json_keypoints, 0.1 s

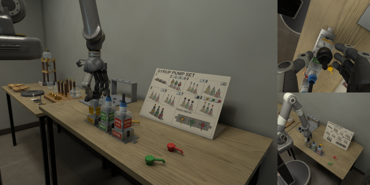R 391 -9 157, 0 0 -100, 82 57 0, 59, tips 0 -42 176, 30 39 178, 0 40 178, -30 39 178. Base. Camera 88 -882 381, 52 82 -23, 85 -53 3
{"arm": {"points": [391.1, -8.6, 276.5, 358.7, -31.3, 156.6, 423.4, 13.5, 156.4], "thumb": [0.0, -42.1, 176.0], "index": [30.3, 39.3, 178.1], "middle": [0.0, 39.9, 178.2], "ring": [-30.3, 39.1, 177.9]}, "base": [0.0, 0.0, 0.000]}

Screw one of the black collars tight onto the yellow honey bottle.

{"arm": {"points": [391.4, -9.9, 276.4, 370.8, -43.7, 156.5, 412.3, 23.3, 156.3], "thumb": [0.0, -42.8, 175.8], "index": [30.3, 39.1, 178.2], "middle": [0.0, 39.5, 178.1], "ring": [-30.3, 39.0, 178.0]}}
